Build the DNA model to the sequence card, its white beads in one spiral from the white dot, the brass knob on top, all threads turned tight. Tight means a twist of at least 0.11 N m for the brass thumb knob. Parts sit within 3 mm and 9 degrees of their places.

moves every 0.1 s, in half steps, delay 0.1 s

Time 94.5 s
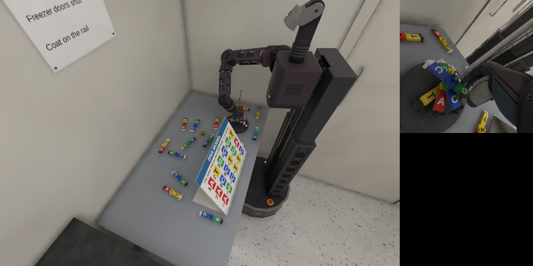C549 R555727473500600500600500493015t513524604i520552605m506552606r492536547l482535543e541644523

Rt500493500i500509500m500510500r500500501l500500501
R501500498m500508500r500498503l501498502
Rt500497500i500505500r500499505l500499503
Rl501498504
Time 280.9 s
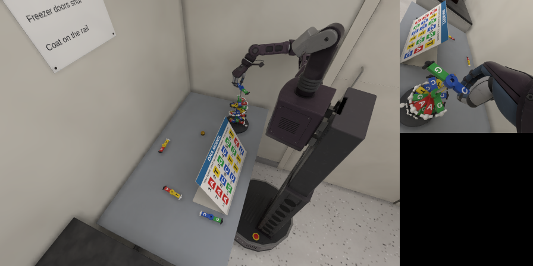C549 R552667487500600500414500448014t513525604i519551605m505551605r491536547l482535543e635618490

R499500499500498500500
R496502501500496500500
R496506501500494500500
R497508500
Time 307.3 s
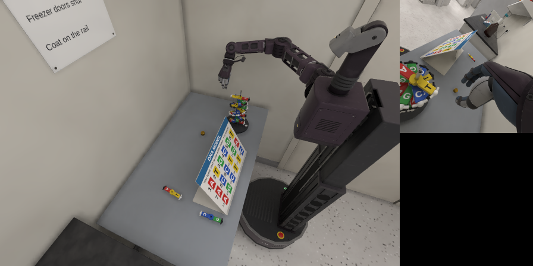C549 R532668486499600500461500408030t513518604i520560606m505561606r492534555l482533550e603618496

B527529554
B531534564
B533537570
B534539573
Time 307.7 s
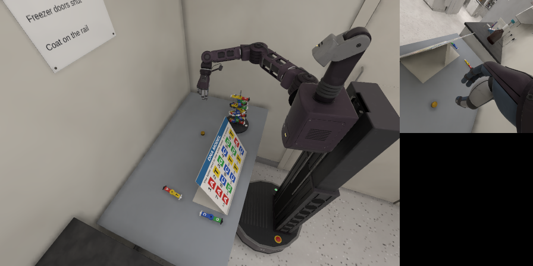C549 R498668460500600500477500403030t513518604i520560606m505561606r492534555l482533550e571618483

B535539573
B533537569
B530533562
B526528554
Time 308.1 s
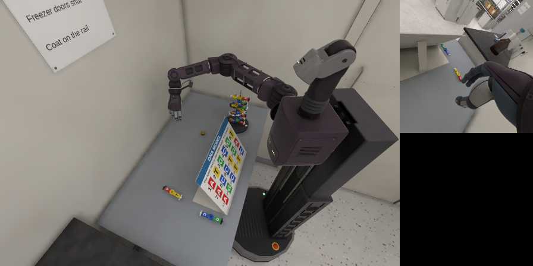C549 R464668420500600500498500400030t513518604i520560606m505561606r492534555l482533550e531618458

B520521541
B514515529
B507507514
hold
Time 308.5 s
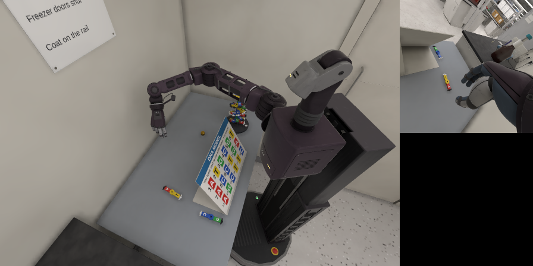C549 R450668396500600500509500400030t513518604i520560606m505561606r492534555l482533550e509618439

hold
hold
hold
hold
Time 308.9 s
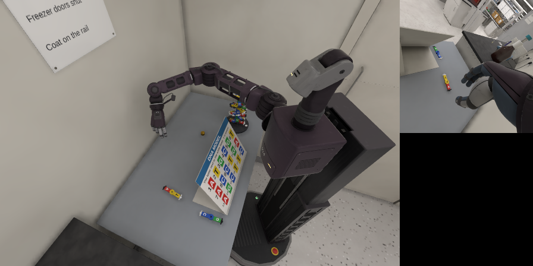C549 R451668397500600500509500400030t513518604i520560606m505561606r492534555l482533550e508618438

hold
hold
hold
hold
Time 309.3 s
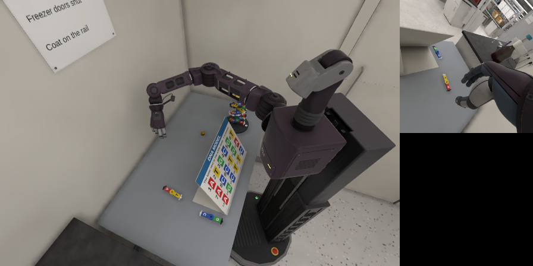C549 R450668396500600500509500400030t513518604i520560606m505561606r492534555l482533550e508618438

hold
R500518484500506500500
R499538470500514500500
R495562454500522500500
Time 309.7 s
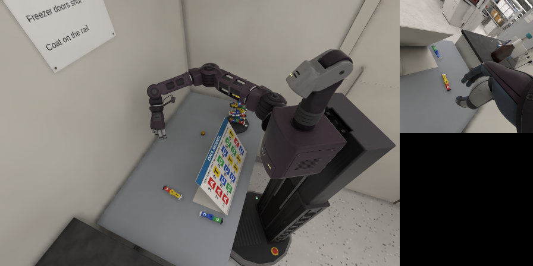C549 R450670395500600500507500400030t513518604i520560606m505561606r492534555l482533550e508619438

R493576444500526500500
R494586438500528500500
R494586436500530502500e484528482
R494586436500530502500e479524473
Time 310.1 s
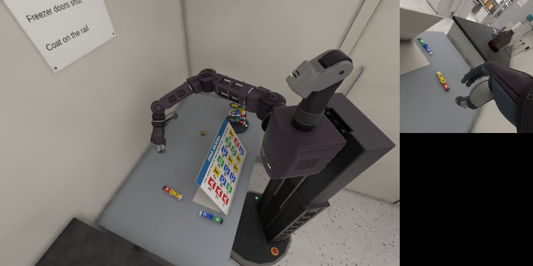C549 R448686384501600500489501401030t513518604i520560606m505561606r492534555l482533550e506624436

R494586438500530502500
R494588438500530502500
R494588438500530502500
R494590438500530502500
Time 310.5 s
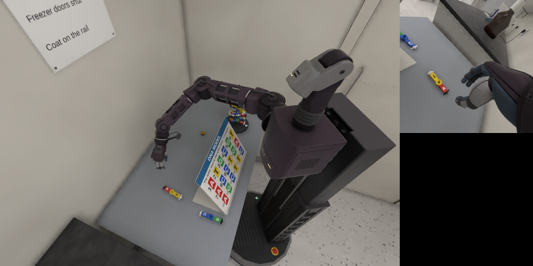C549 R447703372500600501469501405030t513518604i520560606m505561606r492534555l482533550e501630429

R494590440500528502500e470536441
R493594446500526502500e474540437
R495594456500522502500e482550439
R497582474e497556456
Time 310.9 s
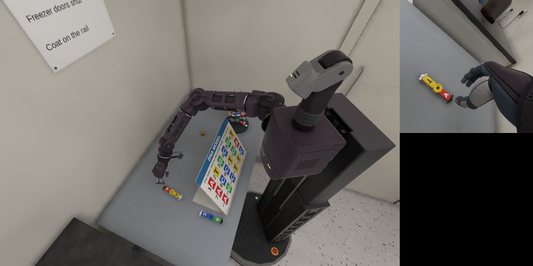C549 R445722361500600500452501412030t513518604i520560606m505561606r492534555l482533550e496638418

R500564490
R502536498500502502500
R502514500
hold
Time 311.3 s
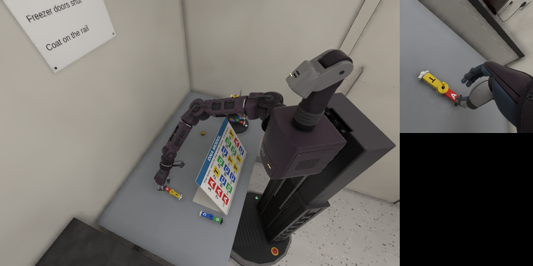C549 R445733359500600500448500414030t513518604i520560606m505561606r492534555l482533550e496647412

hold
hold
R502520498
R502542496
R502552498
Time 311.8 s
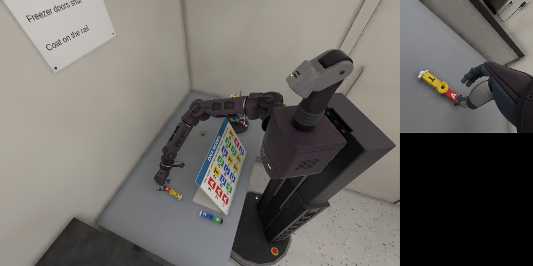C549 R445734359499600500448500414030t513518604i520560606m505561606r492534555l482533550e496649411

R502546498
R502536498
R502524500
R502512500
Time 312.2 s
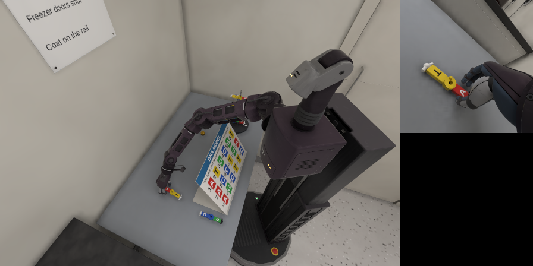C549 R445744359500600500448500414030t513518604i520560606m505561606r492534555l482533550e499659407

hold
hold
hold
Rt500505500i500493500m500494500
hold
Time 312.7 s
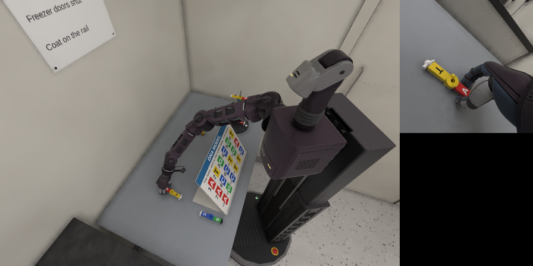C549 R445745359500600500448500414030t513518604i520560606m505561606r492534555l482533550e500660406

Ri500493500m500494500
Rt500504500i499493499m500494499
Rt500504500i500493499m500494499
Rt500499500i500498500m500495500
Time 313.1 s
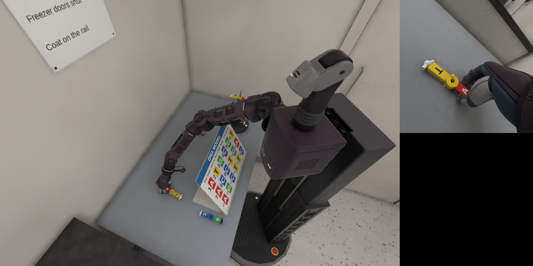C549 R445745359500600500448500414017t513523605i520552606m505553605r492534555l482533550e500660406

Rt500502500i500498500m501500500
Rt501510498i499496499m500498499l500500499
Rt502518495i498492497m500495497r500500497l500500498
Rt502521493i498490496m499492496
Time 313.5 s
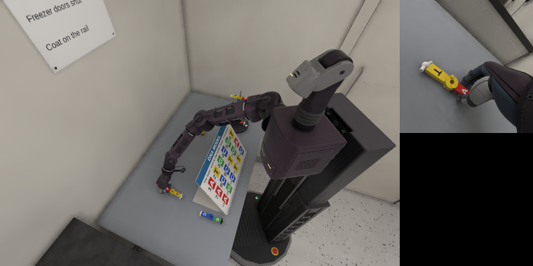C549 R445745359500600500448500414016t512523605i520551606m506552605r492534555l482533550e500660406

R502498498m499491496l501500498
R502496498t502520493i498488496m499490496r499500498l501500498
R500484498r499500498
R500464498r500500498l500500498
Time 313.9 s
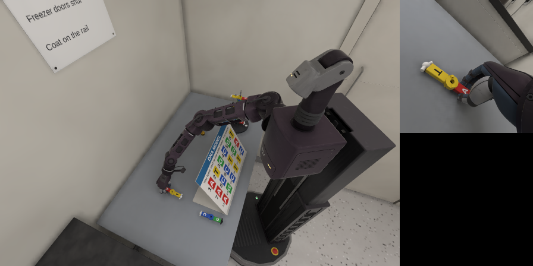C549 R445745359500600500448500414014t512525604i520551606m505551605r492534552l483533547e500660406

R502436498500502500500e475432527
R504412496500508500500t503520493r500500498l500500498
R504414498500512500500
R504438500500512498500
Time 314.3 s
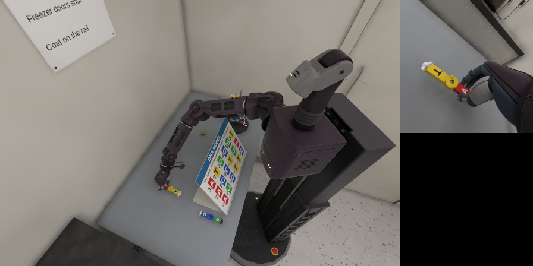C549 R445732358499600500446500416014t512524605i520550606m505551605r492534550l482533545e495648411

R504460498500508498500r500501498l500501498
R504470498500506498500
R504472498500506500500
R504470498500508500500
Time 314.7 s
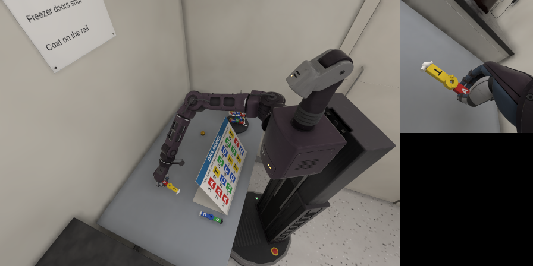C549 R445724359500600500440500420014t512524605i520550606m505551605r492535548l482534543e492634411

R510472494500506498500e494462494
R508472496500506498500r500501499l500501500e505492522
R506454500502514498500e523508557
R502422504502526500500
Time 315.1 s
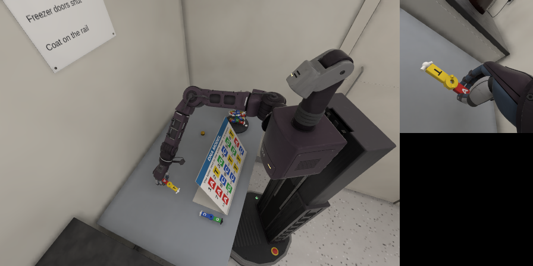C549 R446718358501600500437501422014t512524605i520550606m505551605r492535547l482535543e491627410

R500394502502534504500
R504386498500536502500
R506388496500538500500
R508390498500536500500
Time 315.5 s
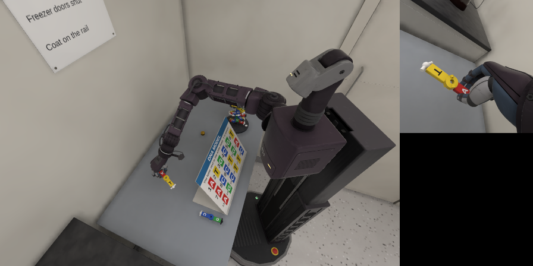C549 R446698359500600500421500439014t512524605i520550606m505551605r492536547l482535543e496624422

R508392498500536500500e514446516
R508392498500536500500e510440506
R508390498500536498500e508440498
R508390498502536498500e508438494
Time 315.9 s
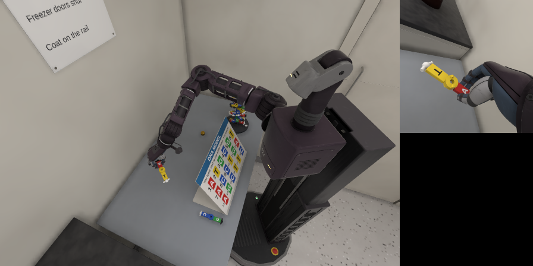C549 R447677359499600500408499461014t512524605i520550606m505551605r492536547l482535543e499614426

R508404498502532498500
R506422496502526500500
R504450496500516500500
hold
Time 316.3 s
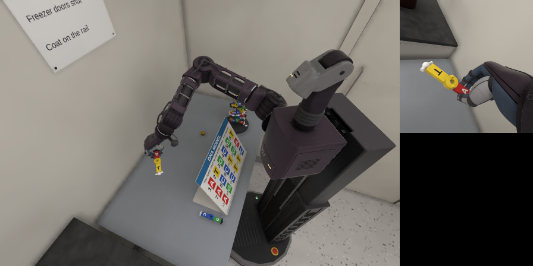C549 R448659359500600500402500480014t513524605i520550606m505551605r492536547l482535543e500604424

R502494498500502498500
hold
hold
hold
B500500496
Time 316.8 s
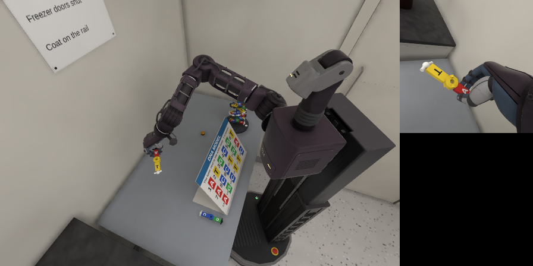C549 R448657359500600500402500482014t513524605i520550606m505551605r492536547l482535543e500602424

B500500488
B500500480
B500500472
B500500464
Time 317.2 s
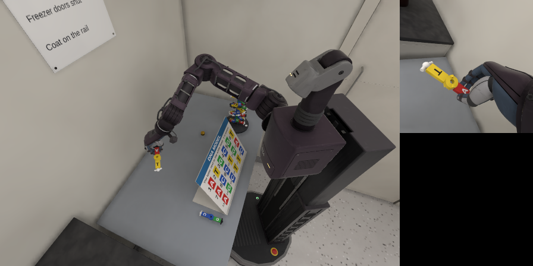C549 R449657365500600500401500486014t513524605i520550606m505551605r492536547l482535543e505602428

B500500457
B500500451
B501500444
B501500438
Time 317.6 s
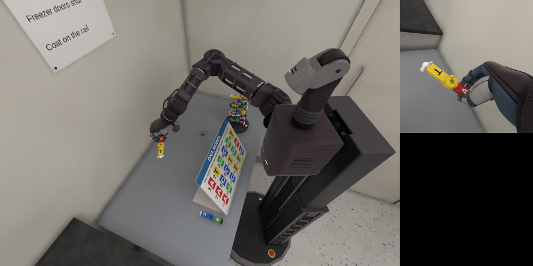C549 R453657383500600500400500500014t513524605i520550606m505551605r492536547l482535543e518602440

B500500434
B500500428
B500501424
B500501422
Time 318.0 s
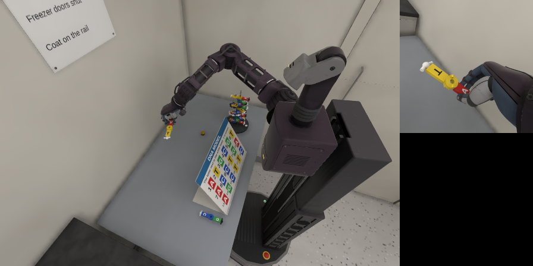C549 R461657406501600500402501518014t513524605i520550606m505551605r492536547l482535543e533602449

B500500419
B501500417
B501500416
B501500416
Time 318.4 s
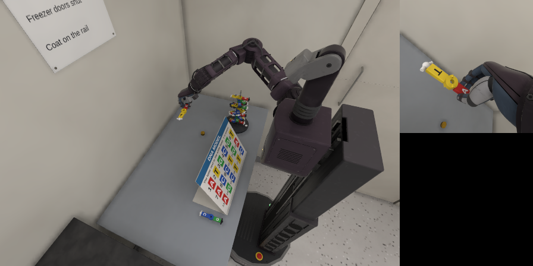C549 R479657434500600500409500541014t513524605i520550606m505551605r492536547l482535543e558602459

B500500417
B500500419
B500500421
B500500423
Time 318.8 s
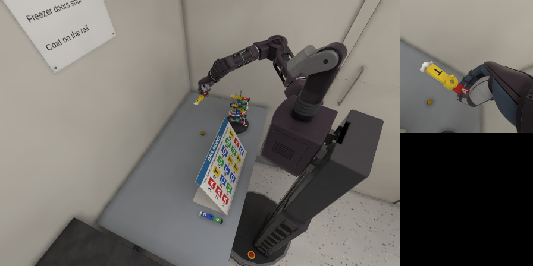C549 R504657458500600500421501562014t513524605i520550606m505551605r492536547l482535543e587602462

B500501426
Ri497487495m500492497 B501501432
B501500437
B500500442
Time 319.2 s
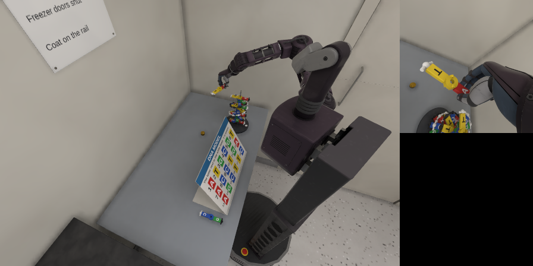C549 R531657473500600500437500578014t513524605i520550606m505551605r492536547l482535543e612602459

B500500449
B500500455
B500500462
B500500470
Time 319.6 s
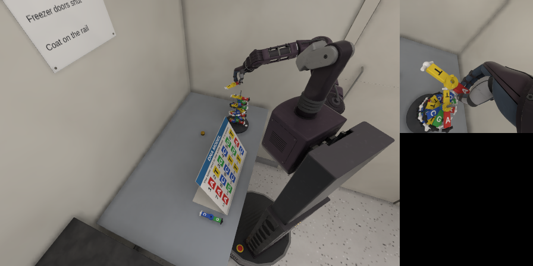C549 R551657481500600500450500587014t513525605i519550606m506551605r492536547l482535543e630602453

B500500477
B500500485
hold
hold
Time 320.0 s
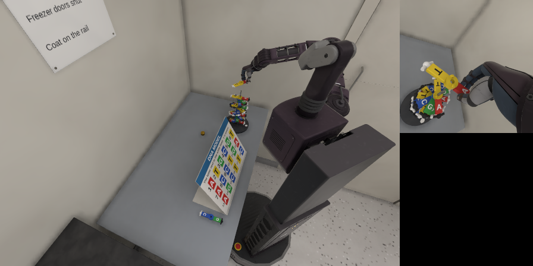C549 R561657483500600500457500590014t513525605i519550606m506551605r492536547l482535543e637602450

hold
R501498498500508500500
R505500497500518500500
R507510496500528500500
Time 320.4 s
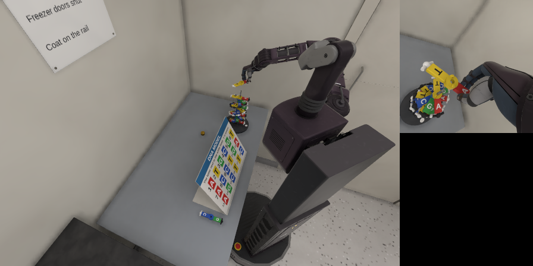C549 R561657483500600499458501591014t513525605i519550606m506551605r492536547l482535543e637602450

R507526496500534500500
R504544495501524498500
R501554496501512498500
R499538498
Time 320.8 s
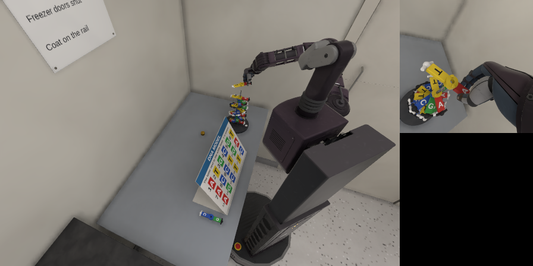C549 R563664483500600499477501597014t513525605i519550606m506551605r492536547l482535543e634605452

hold
R499500498
hold
hold
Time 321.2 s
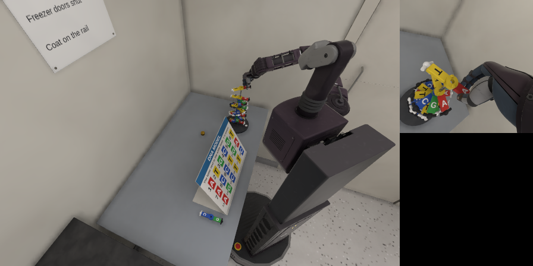C549 R563667483500600499478501598014t513525605i519550606m506551605r492536547l482535543e634606452

R500502500502502501500
R502506501502504501500
R502508499
R501510498
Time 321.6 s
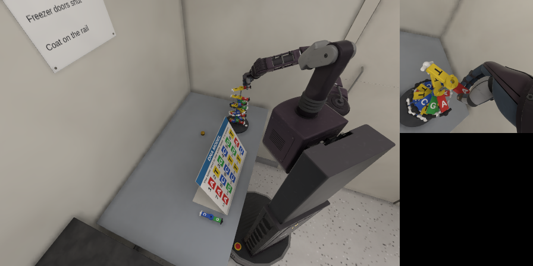C549 R563668483500600500479500598014t513525605i519550606m506551605r492536547l482535543e634607452

R499512498
R499516498e498502501
R499518498
R499518498
